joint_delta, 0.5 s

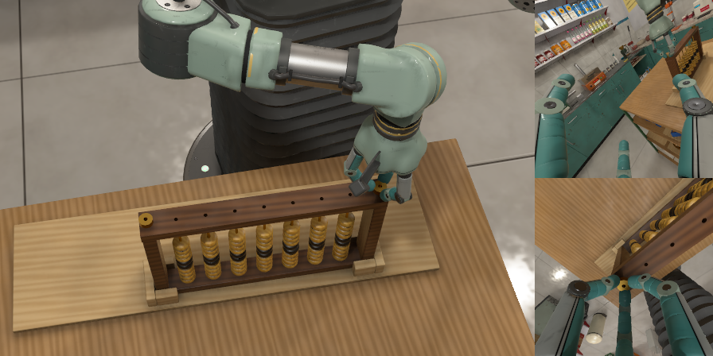R joints 106 17 -100 84 -107 105 22, 536 -60 1057, 0 0 -100, -99 -16 0, 13, tips 0 -15 146, 13 8 145, -11 8 145. L joints 16 35 35 119 -110 95 -149, 463 328 1140, 67 -74 -7, -74 -67 -4, 142, tips 0 82 147, 71 -41 147, -71 -41 147. Torso joints 383. Camera 1042 -401 2013, -50 17 -85, 31 95 0

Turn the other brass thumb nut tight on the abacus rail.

R498499504496496506563487t500513494i486491492m509485492
